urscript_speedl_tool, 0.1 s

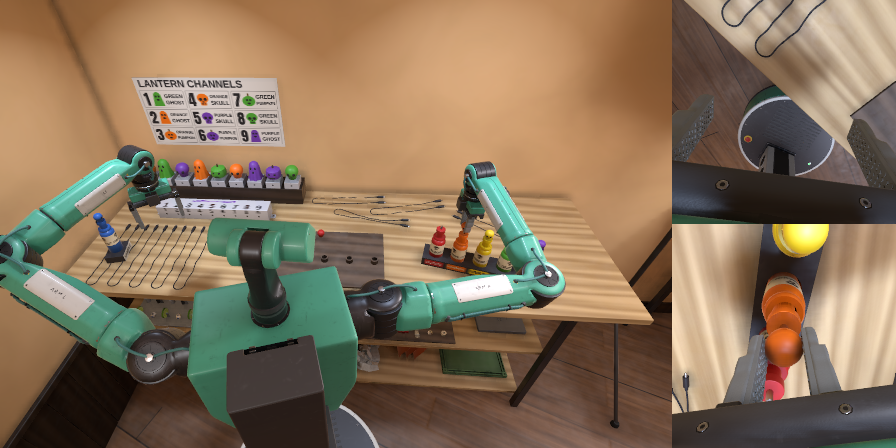R 428 818 933, 0 100 -1, 4 -1 -100, 28. L -564 708 868, 0 100 0, 87 0 50, 110. Base. Camera 1010, -2 65 76, 100 2 0

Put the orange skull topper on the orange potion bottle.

speedl(in_tool([0.007, 0.004, 0.019, 0.00, 0.00, 0.00]), a=5) # right
rq_move(255) # right
speedl(in_tool([0.000, 0.000, 0.000, 0.00, 0.00, 0.00]), a=5) # left
rq_move(0) # left
set_base([0.000, 0.000, 0.00])
